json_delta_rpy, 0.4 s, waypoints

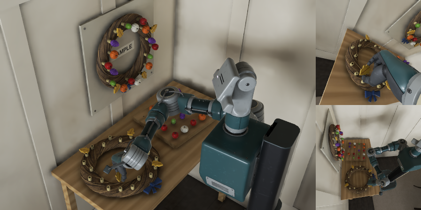R 448 128 135, 3 -2 -100, 91 -42 4, 22, tips 15 21 124, 15 71 125, 6 44 66, -10 41 59, -21 41 53. Base. Camera -247 903 1317, 43 -65 -62, -83 -56 0

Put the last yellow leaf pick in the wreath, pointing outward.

{"arm": {"position": {"x": -0.8, "y": 0.6, "z": -5.1}, "rotation": {"roll": 0.2, "pitch": 0.2, "yaw": 0.5}, "grip": 0.07, "thumb": {"thumb_x": 0.6, "thumb_y": 6.7, "thumb_z": -1.0}, "index": {"index_x": 0.7, "index_y": -6.4, "index_z": -1.0}, "middle": {"middle_x": 0.0, "middle_y": 0.0, "middle_z": -0.1}, "ring": {"ring_x": -0.1, "ring_y": 0.2, "ring_z": -0.3}, "little": {"little_x": 0.4, "little_y": 0.0, "little_z": 0.0}}, "base": {"forward": 0.0, "left": -0.1, "turn_left": 0.0}}
